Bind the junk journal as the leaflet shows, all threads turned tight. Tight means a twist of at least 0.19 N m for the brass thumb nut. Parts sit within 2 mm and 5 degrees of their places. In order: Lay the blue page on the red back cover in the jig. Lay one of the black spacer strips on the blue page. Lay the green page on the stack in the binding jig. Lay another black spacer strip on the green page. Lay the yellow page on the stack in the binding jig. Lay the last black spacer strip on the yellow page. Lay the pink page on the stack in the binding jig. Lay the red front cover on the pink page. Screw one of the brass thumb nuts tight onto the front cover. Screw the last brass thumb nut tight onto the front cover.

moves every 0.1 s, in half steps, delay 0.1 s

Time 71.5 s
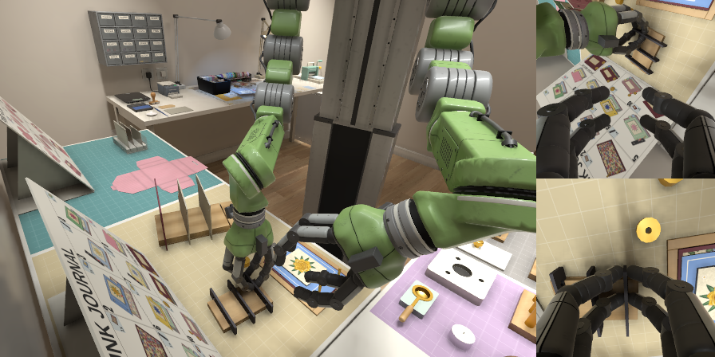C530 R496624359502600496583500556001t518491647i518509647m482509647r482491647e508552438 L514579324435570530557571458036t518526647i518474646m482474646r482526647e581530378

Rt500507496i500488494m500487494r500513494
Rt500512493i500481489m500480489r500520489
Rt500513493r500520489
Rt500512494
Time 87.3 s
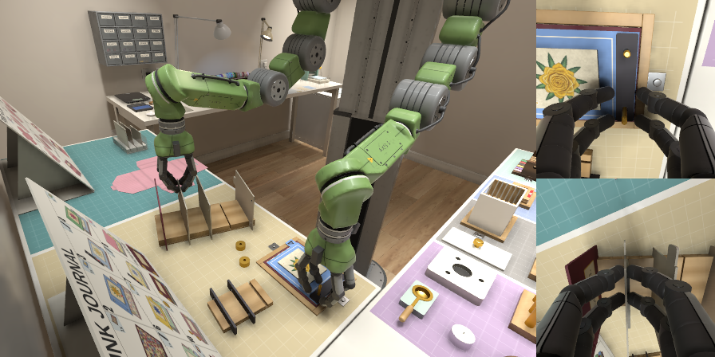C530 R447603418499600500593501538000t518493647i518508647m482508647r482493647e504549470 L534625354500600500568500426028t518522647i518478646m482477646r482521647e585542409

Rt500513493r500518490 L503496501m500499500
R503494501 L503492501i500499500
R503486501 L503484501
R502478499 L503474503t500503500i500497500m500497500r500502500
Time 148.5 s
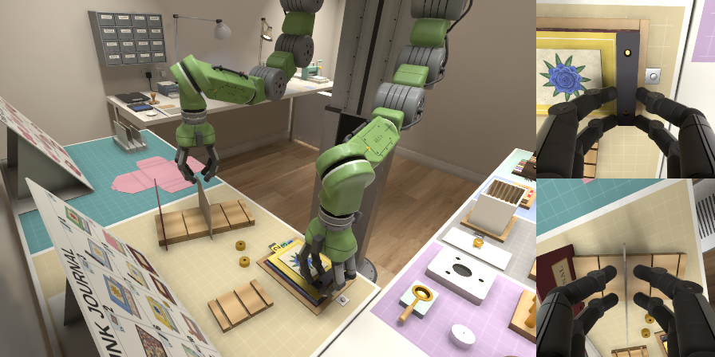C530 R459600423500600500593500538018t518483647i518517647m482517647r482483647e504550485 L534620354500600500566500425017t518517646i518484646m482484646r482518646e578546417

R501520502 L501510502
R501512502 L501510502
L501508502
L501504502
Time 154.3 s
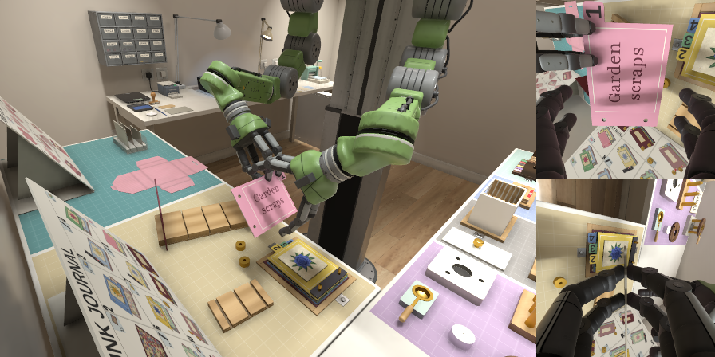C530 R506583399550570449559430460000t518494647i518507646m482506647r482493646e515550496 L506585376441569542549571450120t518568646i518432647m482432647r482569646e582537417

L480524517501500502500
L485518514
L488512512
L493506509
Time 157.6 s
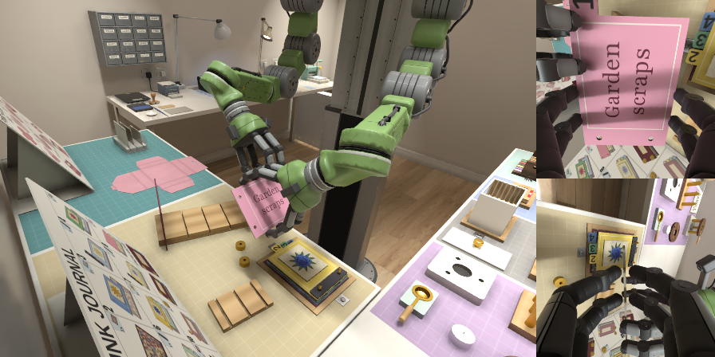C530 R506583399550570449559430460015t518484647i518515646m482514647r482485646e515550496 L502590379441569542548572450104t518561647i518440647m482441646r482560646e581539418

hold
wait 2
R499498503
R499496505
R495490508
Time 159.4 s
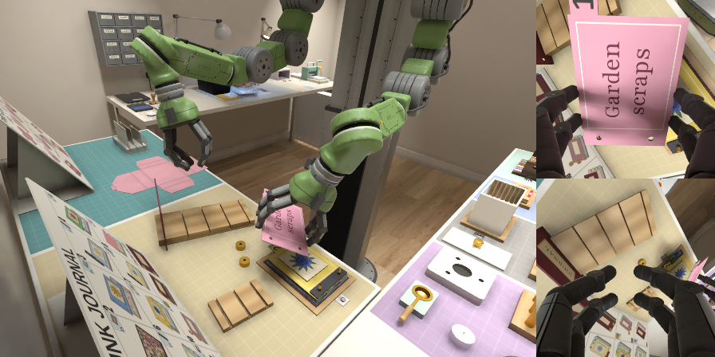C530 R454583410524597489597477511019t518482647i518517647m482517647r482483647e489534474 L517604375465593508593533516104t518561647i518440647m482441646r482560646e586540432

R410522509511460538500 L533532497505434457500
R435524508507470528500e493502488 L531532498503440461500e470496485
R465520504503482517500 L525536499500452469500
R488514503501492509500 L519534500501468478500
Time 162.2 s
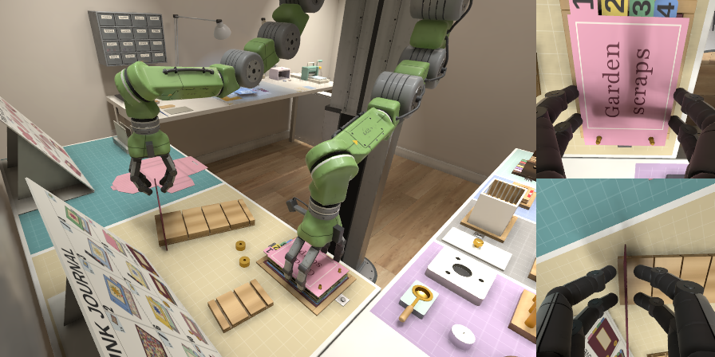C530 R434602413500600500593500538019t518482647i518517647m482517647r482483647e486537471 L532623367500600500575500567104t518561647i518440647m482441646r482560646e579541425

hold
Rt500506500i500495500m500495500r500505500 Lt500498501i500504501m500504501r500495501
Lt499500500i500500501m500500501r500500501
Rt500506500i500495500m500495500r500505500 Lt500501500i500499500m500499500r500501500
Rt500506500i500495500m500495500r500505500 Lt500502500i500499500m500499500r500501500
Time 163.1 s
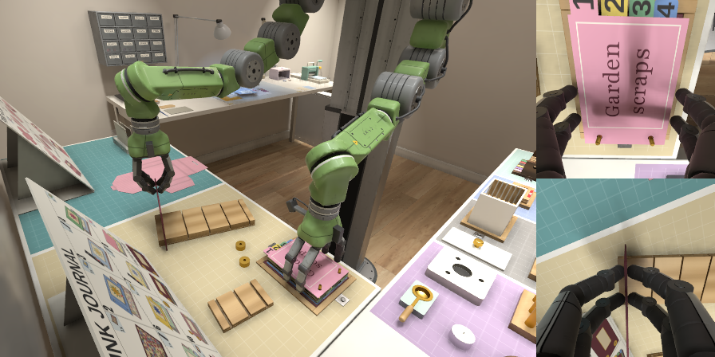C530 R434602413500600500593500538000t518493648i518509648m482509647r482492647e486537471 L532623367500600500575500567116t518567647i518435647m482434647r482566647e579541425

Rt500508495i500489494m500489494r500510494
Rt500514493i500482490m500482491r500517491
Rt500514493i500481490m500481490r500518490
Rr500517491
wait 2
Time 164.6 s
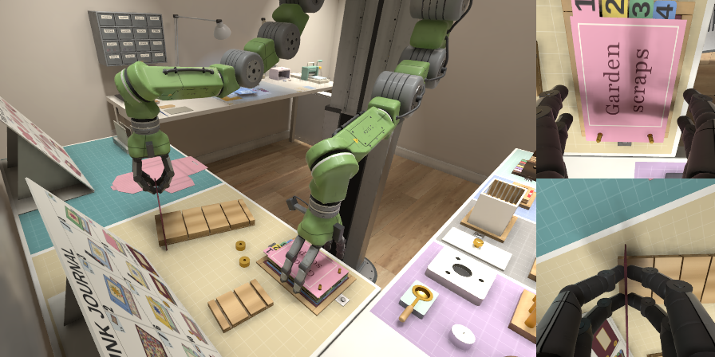C530 R434602413500600500593500538000t518494646i518507646m482507646r482494646e486537470 L532621367500600500575500567126t518573647i518427647m482427647r482573646e580540426

R502484503 L503446501500508507500t501494502i500508503m500509503r500491503
R505474501500502500500 L504436500501520513500t500499500i500502501m500502501r500497501
R512460500499504498500 L502432499502534522500t500502499i500498499m500497499r500503499
R531456498497510490500 L500434500501546530500i500496498
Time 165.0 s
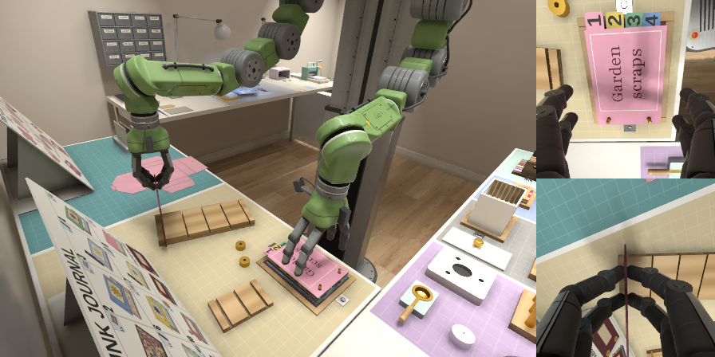C530 R435596413500600500593500537000t518494646i518507646m482507646r482494646e486536471 L531608367490599501583508555125t518571647i518430648m482431648r482569648e584537428

R556458492494522482500 L494436501499552533500t500501499
R582464489492532475500 L486440504497558534500
R604474483491542466500 L476444507495562535500
R616484480490548459500 L470448508494564536500
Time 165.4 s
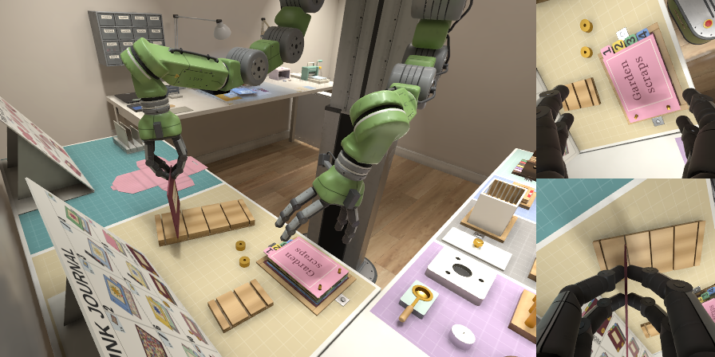C530 R451589409516598492598485516000t518494646i518507646m482507646r482494646e490536473 L527595368467594508593532516126t518572646i518428647m482428647r482572647e588536429

R620488480490550459500e537520531 L466450509493564539500
R623490480489550458500e543530537 L466450509492566542500
R621490481487548459500 L466452509493566544500
R623490480487548459500 L464458510494562541500
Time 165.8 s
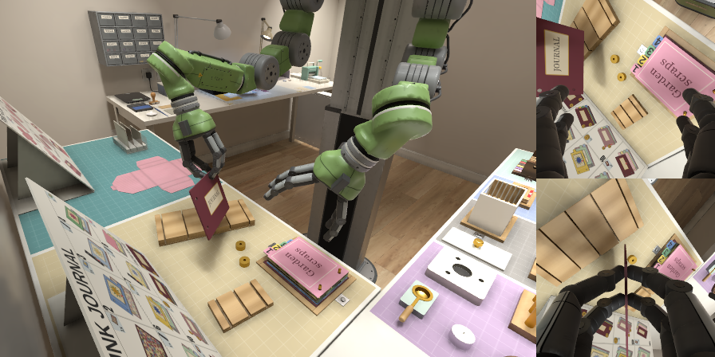C530 R477586404537589474589458484000t518494646i518507646m482507646r482493646e500542482 L519584370448582525576558471126t518572646i518428647m482428647r482572647e588534423

R623490480489548458500 L465470512494552536500
R613490482490544459500 L468486512496538528500
R594492486489536467500 L473504514499520517500
R567494491492526475500 L480510514500508507500
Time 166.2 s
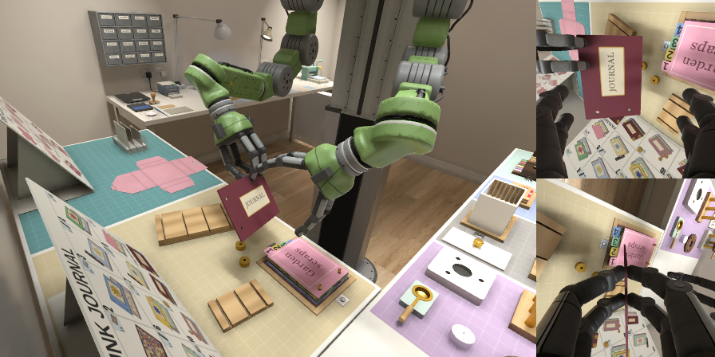C530 R501584399548575454566435463000t518494646i518507646m482507646r482493646e512549493 L512580372441571539551570450126t518572646i518428647m482428647r482572647e585534417

R537498496494514485500 L490508511
R515498498496506493500 L494502506
L498502504
hold
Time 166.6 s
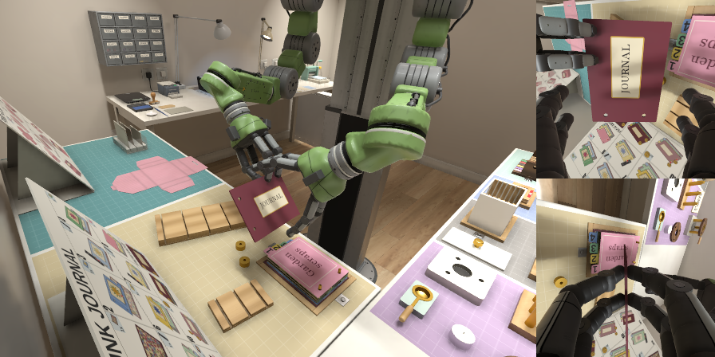C530 R506584398549571449559430460000t518494646i518507646m482507646r482493646e515551496 L510582373441570539550570450126t518572646i518428647m482428647r482572647e584534417

hold
hold
L496504505
L491510508501502502500
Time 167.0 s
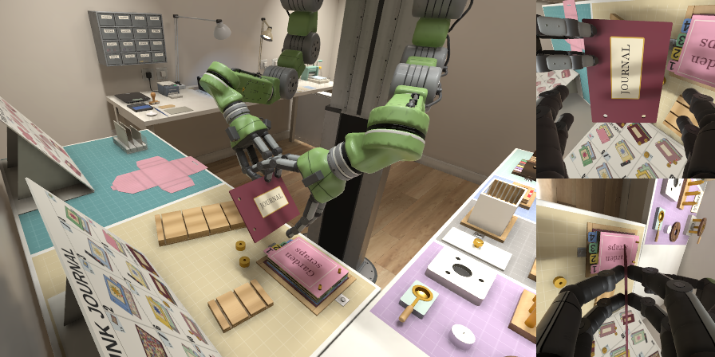C530 R506584398550570449559430460000t518494646i518507646m482507646r482493646e515551496 L510582373441570539550570450126t518572646i518428647m482428647r482572647e584535417

L484518512
L479526515501502502500
L477530516
Ri500481490r500516492 L477524516501502502500
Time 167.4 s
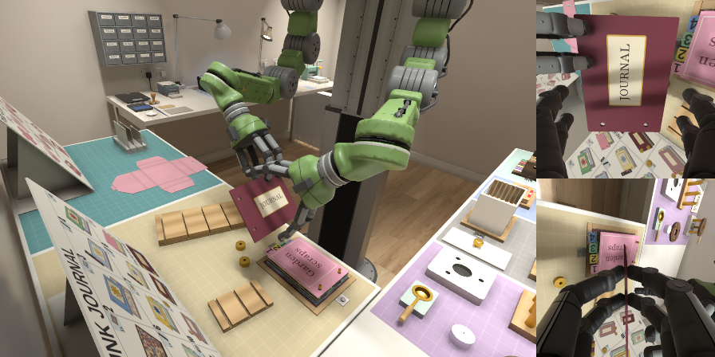C530 R506584398550570449559430460000t518494646i518507646m482507646r482493646e515551496 L506588376441569541549571450126t518572646i518428647m482428647r482572647e582537417

L483518515
R502498503 L490514511
L495506508
hold
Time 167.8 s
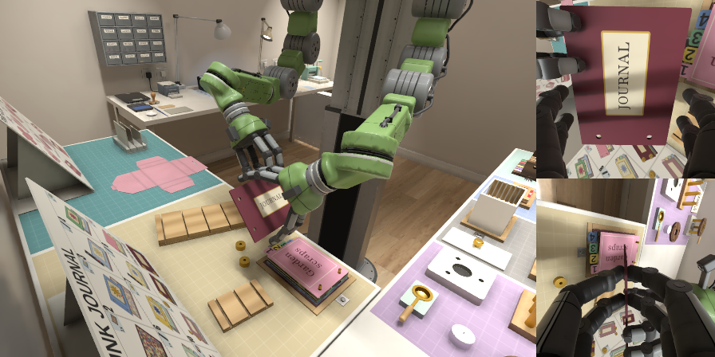C530 R506584398550570449559430460000t518494646i518507646m482507646r482493646e515551496 L503591378441569542548572450126t518572646i518428647m482428647r482572647e580538417

hold
Lt500496500i500502500m500502500r500497500
Lt500494500i500504500m500505500r500495500
L499500503t500494500i500504500r500495500
Li500504500m500504500r500496500
Lt500498500i500504500m500504500r500496500
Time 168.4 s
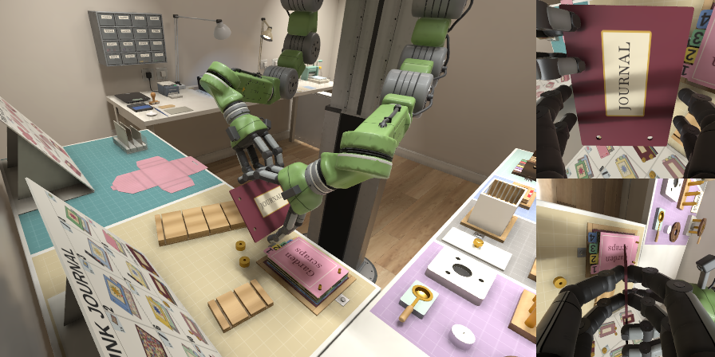C530 R506584398550570449559430460000t518494646i518507646m482507646r482493646e515551496 L503591378441569542548572450117t518566646i518432647m482433647r482566647e580538417

Lt500498500i500504500m500504500r500496500
Lt500498500i500504500m500504500r500496500
Lt500499500i500499500m500500499r500499500
Lt500498501i500505501m500506501r500494501
Lt500494502i500512503m500512503r500488503
Li500512502r500488502
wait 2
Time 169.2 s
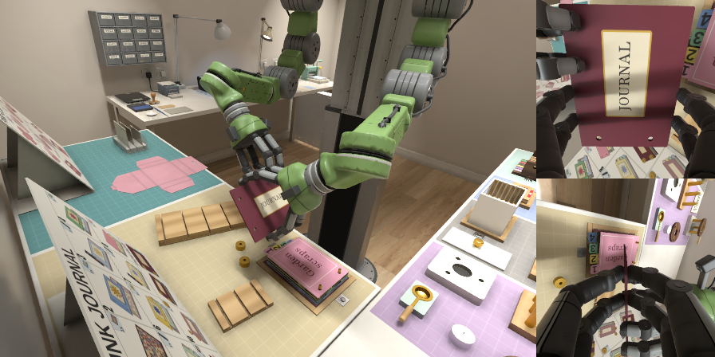C530 R506584398550570449559430460000t519493647i518508647m482508647r482492646e515551496 L503591378441569542548572450111t518563647i518436647m482437647r482563647e580538417

Li500510502
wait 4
Rt500507497i500490496m500490496r500508497
Rt501500500i500499500m500499500r500501500
Rt500499500i500501500m500501500r500499500
Rt500499500i500501500m500501500r500499500
Rt500498499i500502499m500502499r500498499
Rt500498499i500502499m500503499r500498499
Rt500492500i500507500m500508500r500492500
Rm500507501
hold
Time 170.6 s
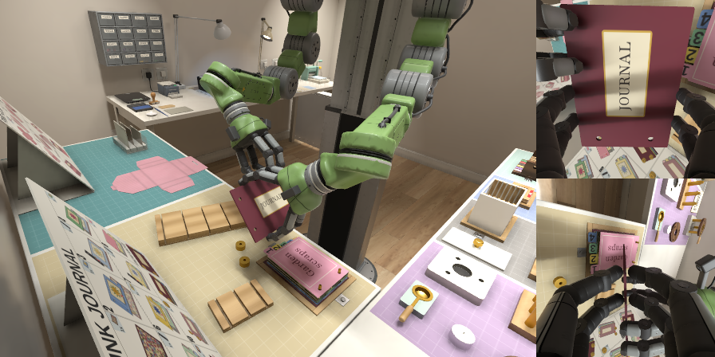C530 R506584398550570449559430460011t519486646i518513646m482514646r482487646e515551496 L502591378441569542548572450111t518563647i518436647m482437647r482563647e580538417

hold
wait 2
R499498503
R498496504
R493490509
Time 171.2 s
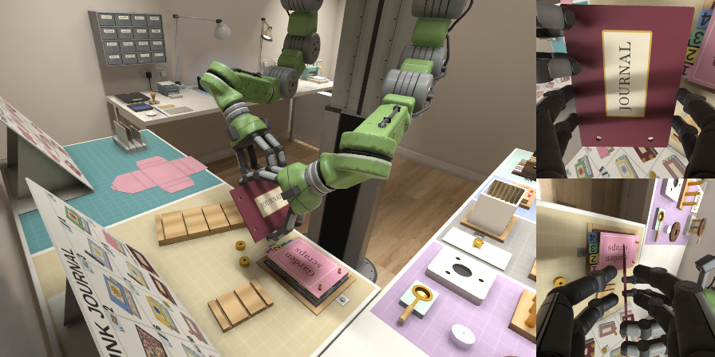C530 R506584399550570449559430460017t519483647i518517647m482517647r482483646e515551496 L502591378441569542548572450111t518563647i518436647m482437647r482563647e580538417

R489480516 L504502500
R476470522502504503500t500501500i500499500m500499500r500501500 L508506498501496497500
R461462525507508508500 L511510496500492496500
R443458522514518512500 L518516494500482488500
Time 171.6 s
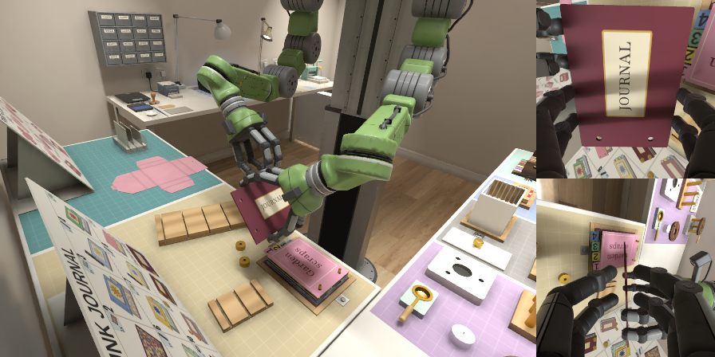C530 R501579402547572449559431458016t519484647i518516647m482516647r482483646e514549497 L503592377441569541550571451111t518563647i518436647m482437647r482563647e581538417

R425462514523528519500 L526522496502466476500
R412466508529538525500 L531524498503452466500
R404468503532544530500 L532526499504440460500
R404472499536546532500 L535528500506434459500
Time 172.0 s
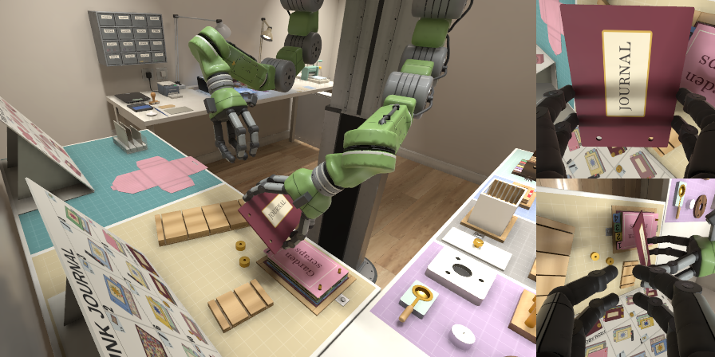C530 R481571405520588456555453431015t519484647i518516647m482516647r482484646e510542492 L510598376448582523578557474111t518563647i518436647m482437647r482563647e585540426

R405472496536546532500 L535530500506432459500
R416476496529540529500 L534528498506432459500
R433480498523532523500 L534528498506432459500
R460488498516520516500 L534530498506432459500
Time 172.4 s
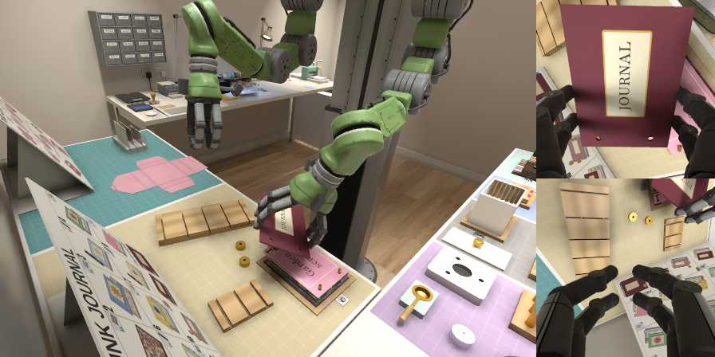C530 R464567404494596473540478411015t519484647i518516647m482516647r482484646e505534481 L517604375465593507593534515111t518563647i518436647m482437647r482563647e586539432

R482492501508510509500 L532530499505432457500r500487503
L530530499503440461500
L523532500502452468500
R501500502 L517534501501468478500
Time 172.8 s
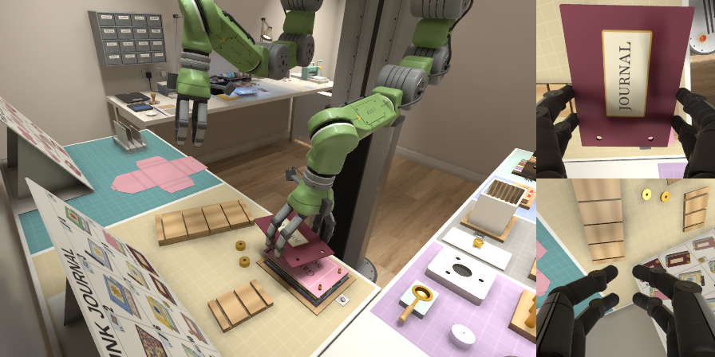C530 R459566404487597479534485407015t519484647i518516647m482516647r482484646e505533479 L524612374492600500581507558111t518563647i518436647m482437647r482563647e580537430

L508530502500484488500
L503520501500494496500
L503508501
L501502502
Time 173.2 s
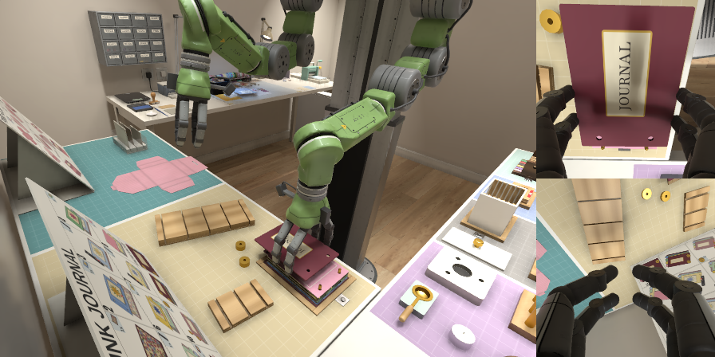C530 R459566404487597479534485407015t519484647i518516647m482516647r482484646e505533479 L526618373500600500574500567111t518563647i518436647m482437647r482563647e578537428

hold
hold
hold
L507498496
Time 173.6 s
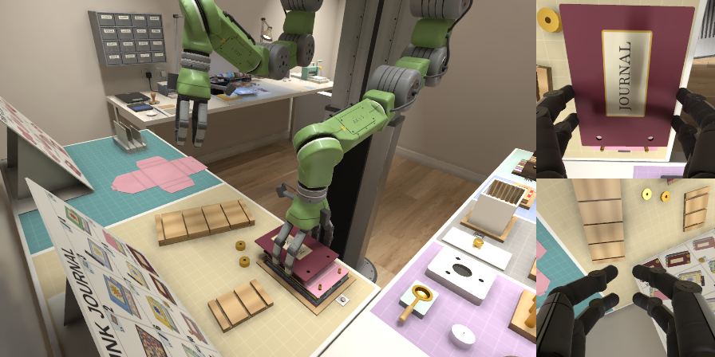C530 R459566404487597479534485407015t519484647i518516647m482516647r482484646e505533479 L526618374500600500575500567111t518563647i518436647m482437647r482563647e578538428

L513498490
L519498482
L523498477
L523500480
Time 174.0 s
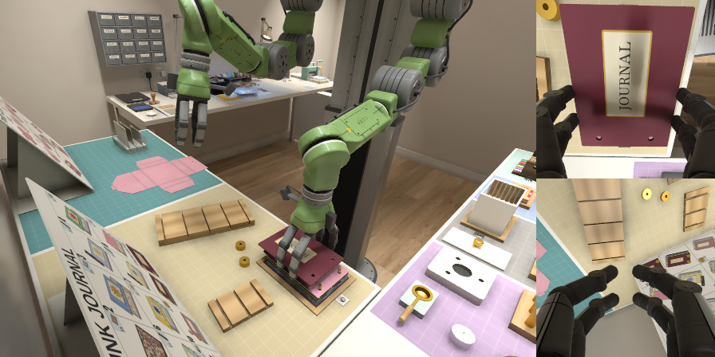C530 R459566404487597479534485407015t519484647i518516647m482516647r482484646e505533479 L529618370500600500575500567111t518563647i518436647m482437647r482563647e579538427

L519504484
L511506491
L503506498
L501508502
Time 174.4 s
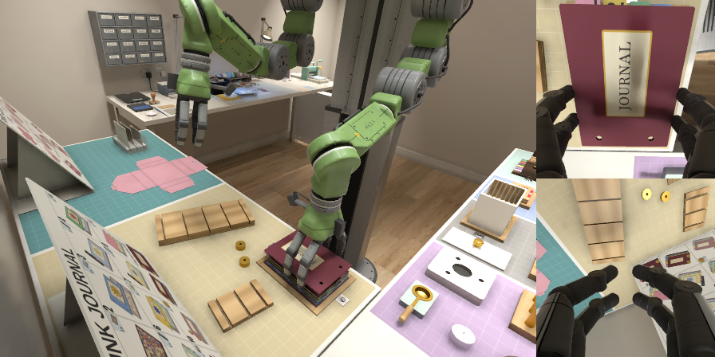C530 R459566404487597479534485407015t519484647i518516647m482516647r482484646e505533479 L532619367500600500575500567111t518563647i518436647m482437647r482563647e580538425

L501510502
L501512502
L501510502
hold
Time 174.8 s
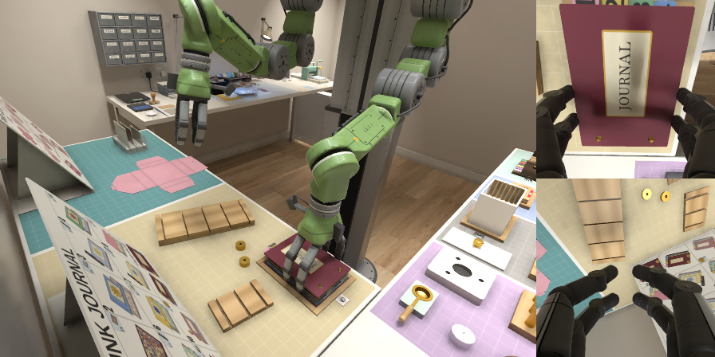C530 R459566404487597479534485407015t519484647i518516647m482516647r482484646e505533479 L532622367500600500575500567111t518563647i518436647m482437647r482563647e579539425

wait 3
L501498502
L501494502
L501492502
hold
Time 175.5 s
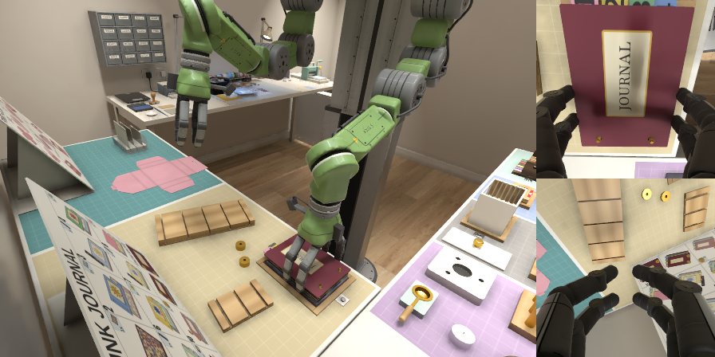C530 R459566404487597479534485407015t519484647i518516647m482516647r482484646e505533479 L532622367500600500575500567111t518563647i518436647m482437647r482563647e579539425

hold
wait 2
L501498502500502500500
hold
hold
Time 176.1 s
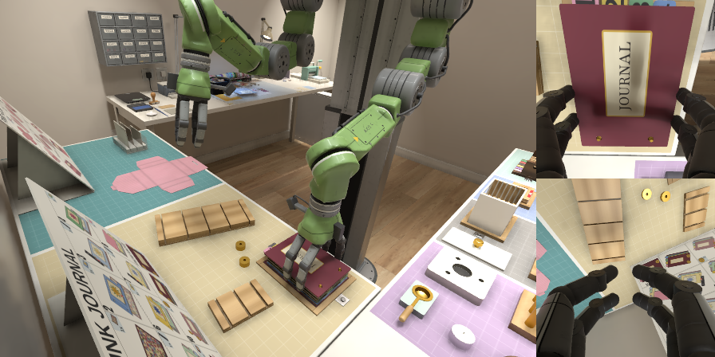C530 R459566404487597479534485407015t519484647i518516647m482516647r482484646e505533479 L532621367500600500575500566111t518563647i518436647m482437647r482563647e579539425

L502500503
L502502503
L501502502
L501502502
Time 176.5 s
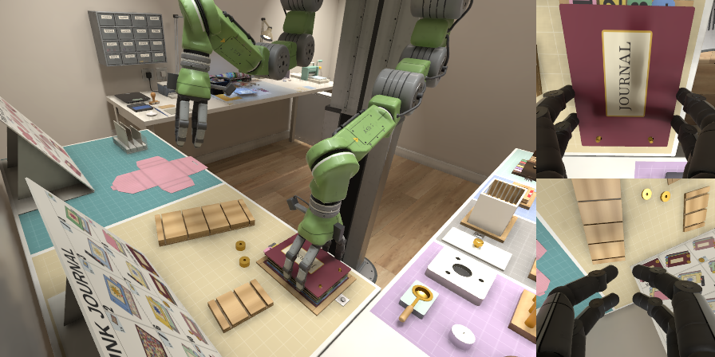C530 R459566404487597479534485407015t519484647i518516647m482516647r482484646e505533479 L532622367500600500575500566111t518563647i518436647m482437647r482563647e579539425

hold
L501500502
hold
hold
hold
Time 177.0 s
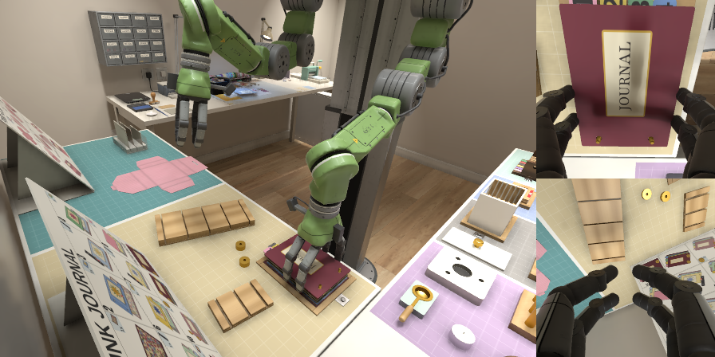C530 R459566404487597479534485407015t519484647i518516647m482516647r482484646e505533479 L532622367500600500575500566111t518564647i518436647m482437647r482563647e579539425

Lt500498500i500505501m500505501r500494501
Lt500499500i500500501m500500501r500500501
Lt500501500i500499500m500499500r500501500
Lt500502500i500499500m500499500r500501500
Lt500503500i500498500m500498500r500502500
Lt500503500i500497500m500497500r500503500
Lt500507500i500494500m500494500r500507500
Lm500495500
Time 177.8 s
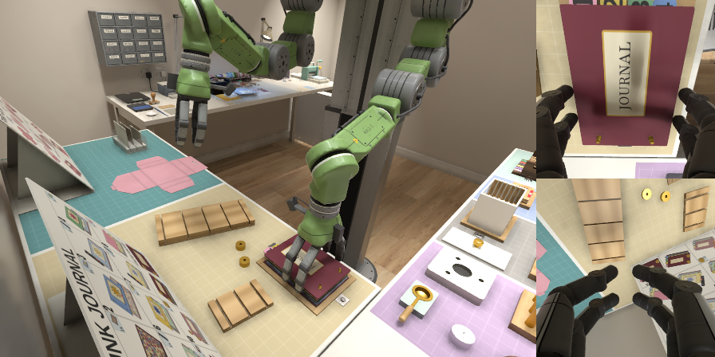C530 R459566404487597479534485407015t519484647i518516647m482516647r482484646e505533479 L532622367500600500575500566123t518570647i518431647m482431647r482569647e579539425

Li500497500m500496500
Lr500501500
Li500499500
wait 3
L501496502
hold
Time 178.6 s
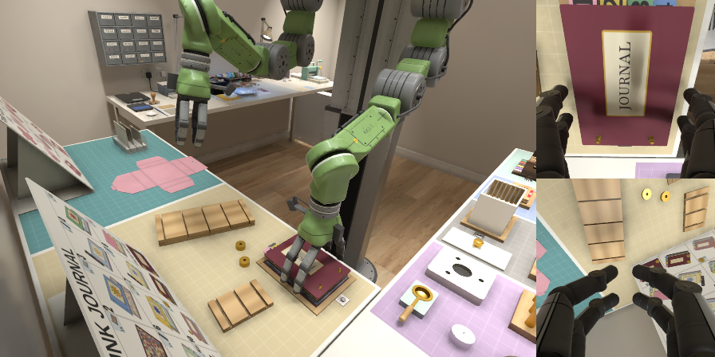C530 R459566404487597479534485407015t519484647i518516647m482516647r482484646e505533479 L532622367500600500575500566126t518573647i518427647m482427647r482573647e579539425

L501496502
L501494502
L501486502t500495500i500505500m500505500r500495500
L500474504t500489500i500510500m500510500r500490500
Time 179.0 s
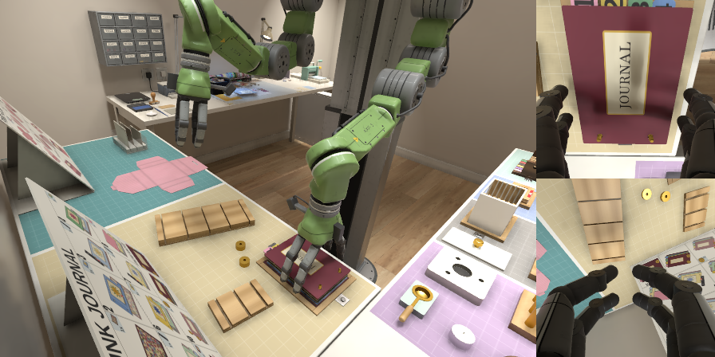C530 R459566404487597479534485407015t519484647i518516647m482516647r482484646e505533479 L532621367500600500575500566126t518572647i518428647m482429647r482572647e579539425

L493464511500498500500t500489499i500510499m500510499r500490499
L479460524500496500500t500491499i500510499m500509499r500491499e497492511
L460466542500492500500t500494499i500510499m500510499r500490499
L437478566500486500500t500495500i500511500m500511500r500489500
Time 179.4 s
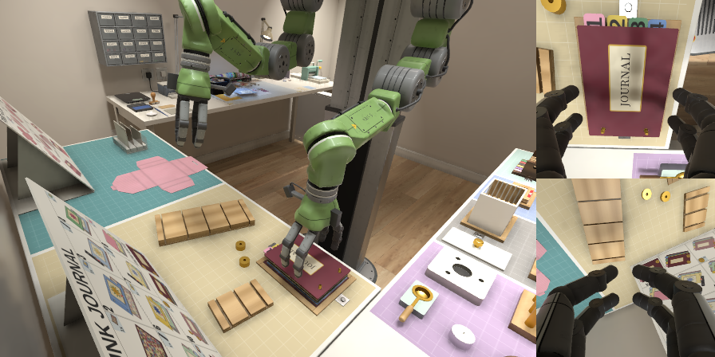C530 R459566404487597479534485407015t519484647i518516647m482516647r482484646e505533479 L527613372500600500573500568100t518558646i518443647m482442647r482558647e579537428

L421490579500482500500t500495500i500512500m500512500r500488500
L415496588501482502500t500493500i500512500m500512500r500488500
L421496582501484502500t500492500i500512500m500512500r500488500
L435498567500486500500t500492500i500512500m500512500r500488500
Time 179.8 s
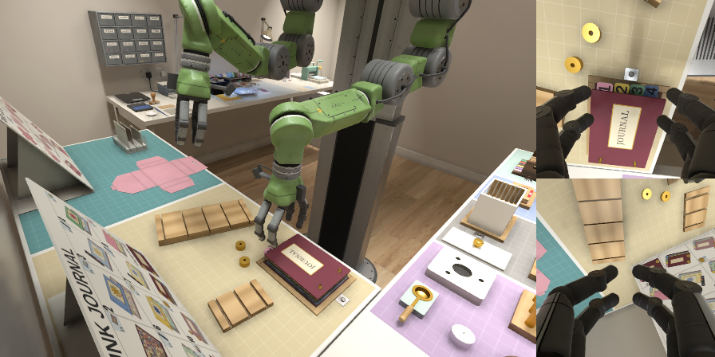C530 R459566404487597479534485407015t519484647i518516647m482516647r482484646e505533479 L510612389500600499564501577077t518550646i518457647m482457647r482543647e572534433

L456498547500490500500t500492500i500512500m500512500r500488500
L478498525501494502500t500491500i500512500m500512500r500488500
L493500511t500491500i500505500m500505500r500495500
Lt500488500i500505500m500505500r500495500
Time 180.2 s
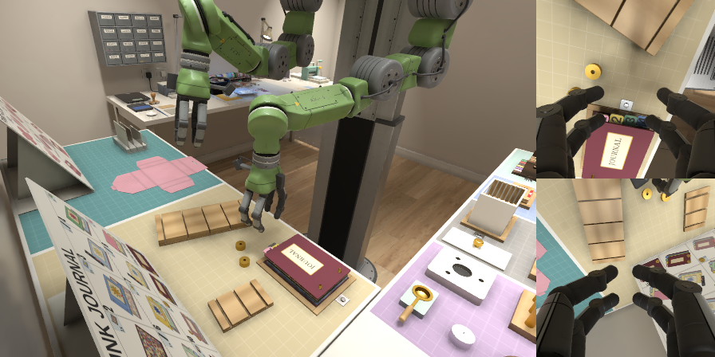C530 R459566404487597479534485407015t519484647i518516647m482516647r482484646e505533479 L503612396500600499559501580053t518539646i518470647m482470647r482530647e569534435

Lt500488500i500504500m500504500r500496500
L502498499t500499500i500504499m500504499r500496499
Lt500497499i500510498m500510498r500490498
Lt500496500i500501500m500501500r500499500
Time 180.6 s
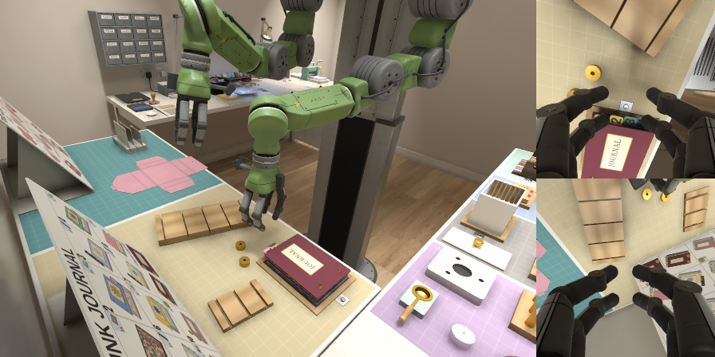C530 R459566404487597479534485407015t519484647i518516647m482516647r482484646e505533479 L503612396500600500559501580040t518532646i518475646m482475646r482525646e569534435

Lt500496500i500503500m500503500r500497500 B505500500
Lt500501501i500496501m500496501r500504501 B515499500
Lt500499501 B526498501
B531498501
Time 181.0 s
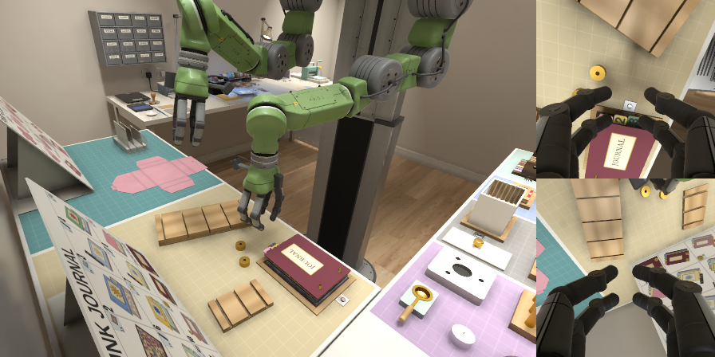C530 R457565401487597479535484407015t519484647i518516647m482516647r482484646e501533475 L500611392499600499559501580038t518529647i518475646m482475646r482525646e564534430

Lt500498500r500501500 B528498501
B518499500
hold
hold
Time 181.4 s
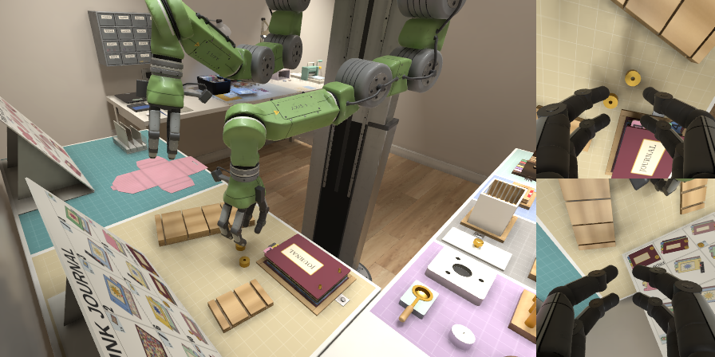C530 R448567392488597480534485407015t519484647i518516647m482516647r482484646e495533469 L492613384500600500559499580037t518527647i518474646m482474647r482526647e559534424

hold
hold
hold
hold
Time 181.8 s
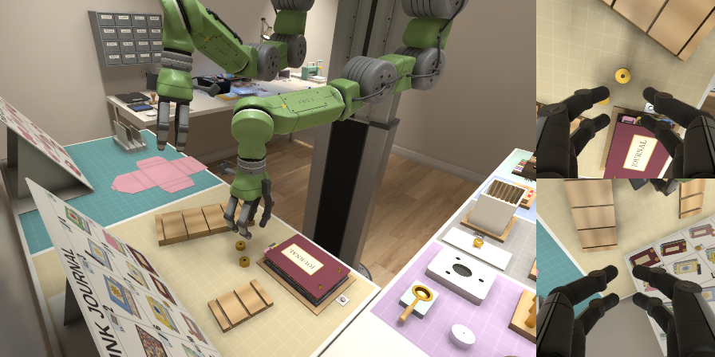C530 R451565395487597479535484408015t519484647i518516647m482516647r482484646e496533469 L495612387499600499559501580037t518527647i518474646m482474647r482526647e559534425

hold
hold
hold
hold
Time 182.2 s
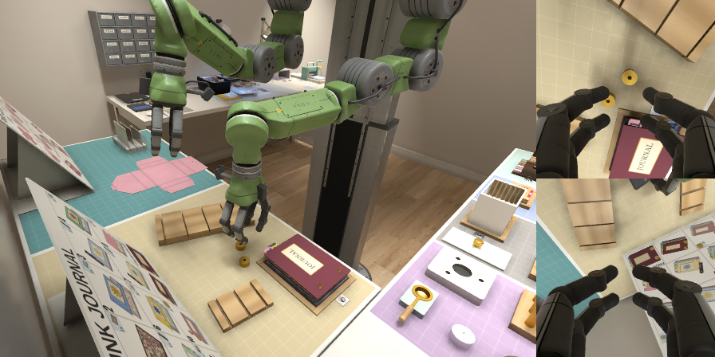C530 R450566394487597479535485407015t519484647i518516647m482516647r482484646e496533469 L494612385500600500559500580037t518527647i518474646m482474647r482526647e559534425

L505506504
Re497496495 L501520502e496516498
L499534503
L500542504
